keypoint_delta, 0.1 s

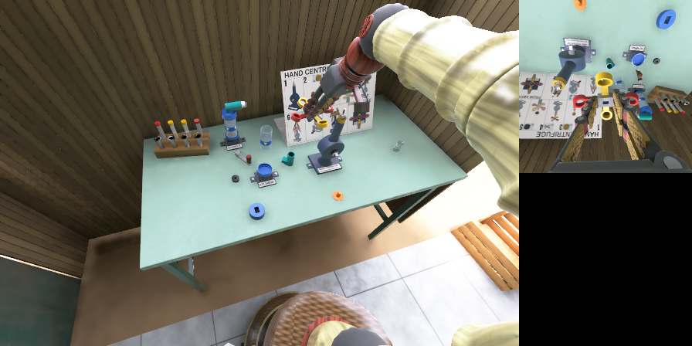R 166 411 524, -18 90 40, -92 -1 -39, 31. Base. Camera 710, 0 81 59, 100 0 0

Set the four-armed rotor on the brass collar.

R547484513497499498515500511
